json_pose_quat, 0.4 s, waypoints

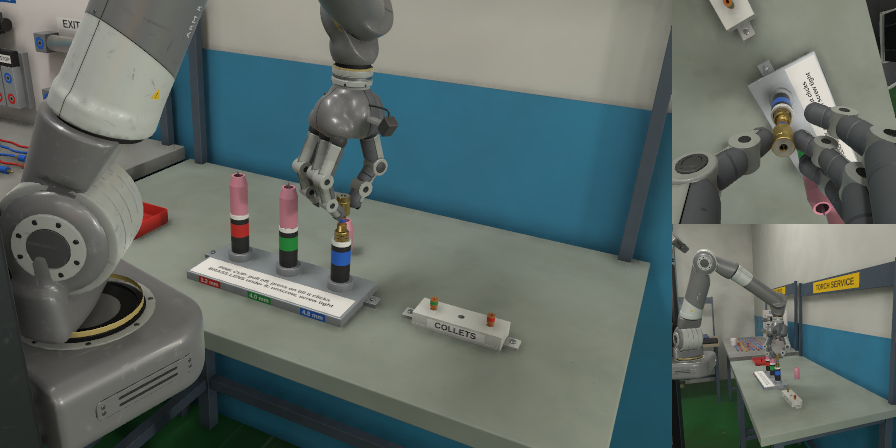R 512 14 176, -3 2 -100, -96 29 4, 17, tips 0 -22 176, 30 28 178, 0 18 180, -30 28 178. Camera -243 -601 570, 70 58 -41, 65 -76 3
{"arm": {"position": [0.512, 0.014, 0.176], "rotation": [0.009, 0.595, -0.804, -0.016], "gripper": 0.017, "thumb": [0.000, -0.022, 0.176], "index": [0.030, 0.028, 0.178], "middle": [0.000, 0.018, 0.180], "ring": [-0.030, 0.028, 0.178]}}

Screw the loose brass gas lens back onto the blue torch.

{"arm": {"position": [0.512, 0.014, 0.153], "rotation": [0.008, 0.595, -0.804, -0.012], "gripper": 0.003, "thumb": [0.000, -0.020, 0.175], "middle": [0.000, 0.014, 0.179]}}
